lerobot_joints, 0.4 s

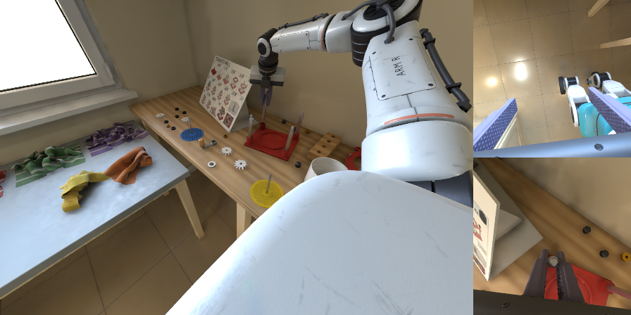R joints -44 125 21 62 105 -64 57, 528 -661 152, 19 -37 -91, -88 -47 1, 15. L joints 3 126 39 123 -37 99 -131, 257 270 308, 0 0 -100, 0 -100 0, 128. Torso joints 390. Base. Head -46 43. Camera 128 -59 464, 51 -52 -68, -72 -70 0
{"right_j1.pos": -43.9, "right_j2.pos": 125.3, "right_j3.pos": 20.7, "right_j4.pos": 62.1, "right_j5.pos": 105.1, "right_j6.pos": -64.4, "right_j7.pos": 56.8, "right_grip.pos": 12, "left_j1.pos": 2.8, "left_j2.pos": 125.6, "left_j3.pos": 39.4, "left_j4.pos": 122.7, "left_j5.pos": -37.2, "left_j6.pos": 98.7, "left_j7.pos": -130.6, "left_grip.pos": 100, "t1.pos": 390.0, "forward.pos": 0.0, "left.pos": 0.0, "turn_left.pos": 0.0, "pan.pos": -45.7, "tilt.pos": 43.0}

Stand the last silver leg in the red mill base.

{"right_j1.pos": -45.3, "right_j2.pos": 125.0, "right_j3.pos": 20.6, "right_j4.pos": 62.8, "right_j5.pos": 104.6, "right_j6.pos": -62.7, "right_j7.pos": 57.9, "right_grip.pos": 0, "left_j1.pos": 2.8, "left_j2.pos": 125.5, "left_j3.pos": 39.4, "left_j4.pos": 122.7, "left_j5.pos": -37.2, "left_j6.pos": 98.7, "left_j7.pos": -130.6, "left_grip.pos": 100, "t1.pos": 390.1, "forward.pos": 0.1, "left.pos": 0.0, "turn_left.pos": 0.0, "pan.pos": -45.6, "tilt.pos": 43.0}
